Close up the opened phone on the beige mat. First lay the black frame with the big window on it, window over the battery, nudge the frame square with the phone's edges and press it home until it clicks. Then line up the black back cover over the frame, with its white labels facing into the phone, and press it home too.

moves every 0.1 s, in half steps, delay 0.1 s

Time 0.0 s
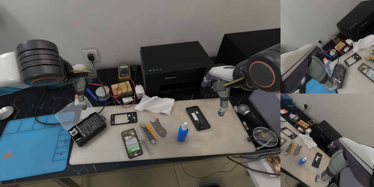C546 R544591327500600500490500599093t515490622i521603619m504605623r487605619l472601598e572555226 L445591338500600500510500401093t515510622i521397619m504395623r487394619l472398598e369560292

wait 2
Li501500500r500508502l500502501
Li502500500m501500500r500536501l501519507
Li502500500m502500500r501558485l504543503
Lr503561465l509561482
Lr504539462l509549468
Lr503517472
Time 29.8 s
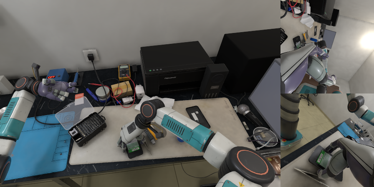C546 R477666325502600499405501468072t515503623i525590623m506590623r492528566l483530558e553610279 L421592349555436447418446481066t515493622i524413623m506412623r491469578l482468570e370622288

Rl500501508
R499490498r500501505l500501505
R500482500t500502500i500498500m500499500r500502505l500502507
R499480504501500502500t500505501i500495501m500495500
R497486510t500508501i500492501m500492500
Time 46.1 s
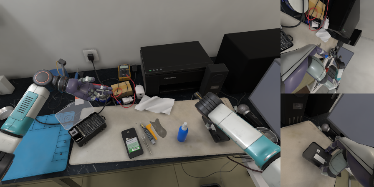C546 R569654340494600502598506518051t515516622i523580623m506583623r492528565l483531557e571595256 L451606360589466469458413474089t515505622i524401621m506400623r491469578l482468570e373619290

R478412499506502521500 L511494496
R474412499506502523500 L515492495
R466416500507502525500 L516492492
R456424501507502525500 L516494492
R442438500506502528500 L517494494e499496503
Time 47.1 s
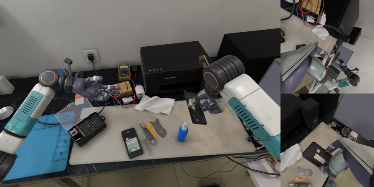C546 R537618341447583517585550517051t515516622i523580623m506583623r492528564l483531557e572587255 L461603356589466469458413474089t515505622i524401621m506400623r491469578l482468570e375619291

R413466500507502530500 L519490493
R411468503507502530500 L517492494
R411468503508502529500 L515494495
R413468500508502529500 L514494493
R411468501507502531500 L514494493
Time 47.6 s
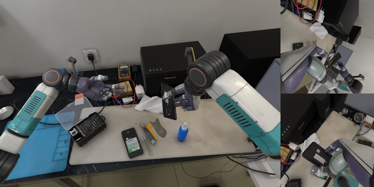C546 R512608341428565523569570520051t515516622i523580623m506583623r492528564l483531557e570588259 L465601355589466469458413474089t515505622i524401621m506400623r491469578l482468570e377619291

R411468501507504531500 L513494495
R413468500508502529500 L511494496
R415470499508502527500 L509494495
R425472500507502525500e490500519 L507496495
R439476501506502521500 L506496498
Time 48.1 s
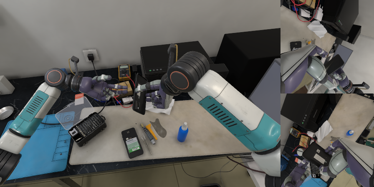C546 R488600342414542529549584523051t515516622i523580623m506583623r492528564l483531557e567589265 L468600354589466469458413474089t515505622i524401621m506400623r491469578l482468570e378619291

R455482499505500515500 L506496498
R470490500503500509500 L506498498
R485494499
R496498499501500502500
R500498500
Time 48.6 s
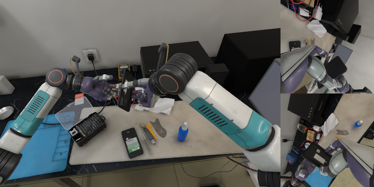C546 R481597342411534531542587525051t515516622i523580623m506583623r492528564l483531557e566590267 L469599353589466469458413474089t515505622i524401621m506400623r491469578l482468570e378619291

hold
L499498498
L505496496
L513496495498500501500
L523494494
L527490492
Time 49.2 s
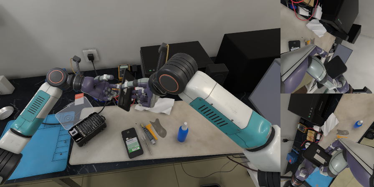C546 R481597342411534531542587525051t515516622i523580623m506583623r492528564l483531557e566590267 L471599353589466470458413475089t515505622i524401621m506400623r491469578l482468570e380619292

L526490490
L524490491
L517492494
L511494496
hold
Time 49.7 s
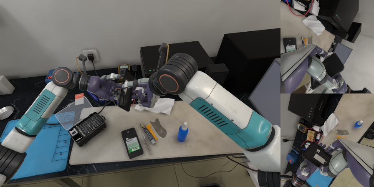C546 R481597342411534531542587525051t515516622i523580623m506583623r492528564l483531557e566590267 L477597351589466470458413475089t515505622i524401621m506400623r491469578l482468570e382618292

hold
Li500502501m500501500
Lt500496500i500505501m500504500
hold
Lt500496500m500504500
L499500498t500496500i500502501m500504500
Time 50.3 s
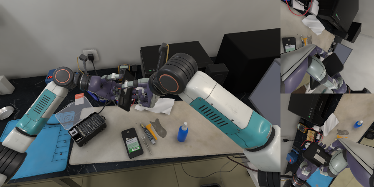C546 R481597342411534531542587525051t515516622i523580623m506583623r492528564l483531557e566590267 L478597351589466470458413475082t515502622i524406622m506404623r491469578l482468570e382618292

Lt500496500i500505501m500504500
Lt500496500i500508501m500504500
Lt500496500i500509501m500504500
Lt500496500i500507501m500504500
Lt500496500i500501500m500504500
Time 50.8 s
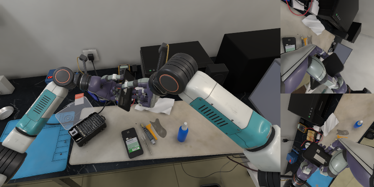C546 R481597342411534531542587525051t515516622i523580623m506583623r492528564l483531557e566590267 L478597351589466470458413475070t515497622i524414623m506410623r491469578l482468570e382618292

Lt500501500m500505500
Li500499500m500505500
Lm500505500
Lt500495500i500503500m500501499r500500499
Lt501489500i500507500m500504499r500501497l501501498
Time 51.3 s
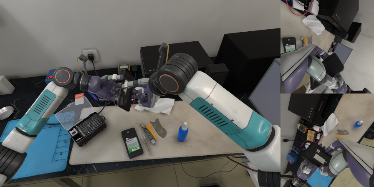C546 R481597342411534531542587526051t515516622i523580623m506583623r492528564l483531557e566590267 L478597351589466470458413475068t515497622i524413623m506414623r491469578l482468570e382618292

Lt501483499i499509500m500507499r500501496l501501496
Li499509500m500509499r500501496l502501496
Rr499501498 Lt501484499i499511500m500510499r500501496l502501496
Lr500501496l502500496
Lr500501496l501501496
Lr500501496l501501496
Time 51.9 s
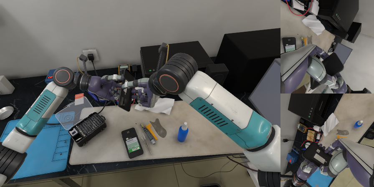C546 R481597342411534531542587526048t515517622i523576623m506584623r492529564l483531556e566590267 L478597351589466470458413475065t515494622i524414623m507414623r492470573l484469563e382618292

Rr500500499 Lt500484499r500501496l500501496
Rt501505499i500503500m500496500r500500503l501500503
Rt500496500i501509500m500502500r500499506l500500505 Lr500501496
Rt500490500i501512499m500505500r499501509l500501512 Lr500501496l500499499
Rt500489500i501510499m500506500l500501508
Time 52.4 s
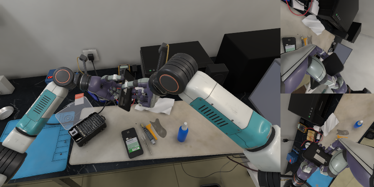C546 R481597342411534531542587526052t515515622i523582623m506584623r492528568l483531560e566590267 L478597351589466470458413475065t515495622i524415623m507414623r492472568l484470559e382618292

Rr500501505
Ri500502500r500501503l500501502 Lr500500497l500499499
Rt500499500r500501503l500501502
Rl500501502
R501498497r500501502l500501504 L492502503
R503498497l500500503 L484506504503502501500
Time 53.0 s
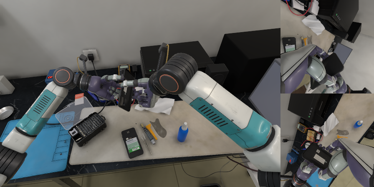C546 R481597342411534531542587525068t515506622i524589623m506589623r491531577l482532568e566590267 L477597351589466470458413475065t515495622i524415623m507414623r492472565l483469556e382618292

R503498497 L481510505507504502500
R504498499 L481514505513508502500
R506496498 L485516505520512503500
R508496497 L492516503525516506500
R509496495 L499514498528518507500
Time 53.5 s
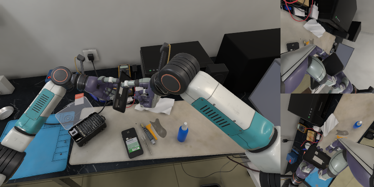C546 R482596342411534531542587525068t515506622i524589623m506589623r492531579l482532570e566589266 L473601352587472459458416467065t515495622i524415623m507414623r492472565l483469556e383616293

R509496495 L503514497530518506500
R509496497 L506514498530518506500t502483498m499509499r500499498
R509494497 L506512498530520506500
R511494496 L505512496530520506500
R511494494 L505512496530518506500
